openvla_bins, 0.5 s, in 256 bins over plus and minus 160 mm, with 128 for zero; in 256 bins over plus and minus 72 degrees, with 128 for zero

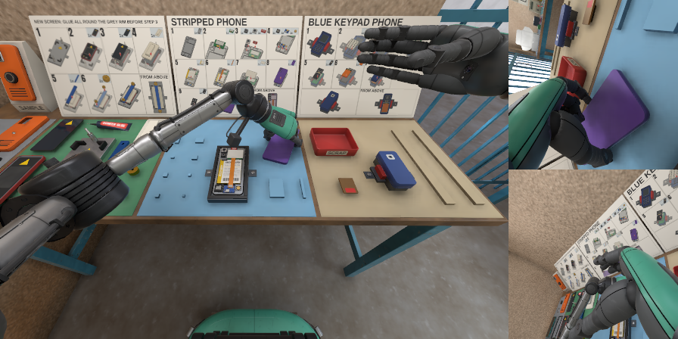R 179 -159 244, -100 1 1, 1 -70 72, 96, tips 15 -12 123, 21 106 124, 4 106 125, -13 107 122, -28 104 102. L 88 -85 576, 17 23 96, -94 -26 23, 51, tips 13 0 124, 15 -88 122, 6 -43 74, -10 -40 66, -21 -39 59. Base. Head 0 38. Camera 1220, 0 -64 -76

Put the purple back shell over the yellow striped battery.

128 128 128 128 128 128 255 128 128 128 128 128 128 128 128 128 128 128 128 128 128 128 105 123 95 128 124 124 92 127 125 128 128 132 128 128 128 125 128 128 124 129 127 124 128 128 128 128 128
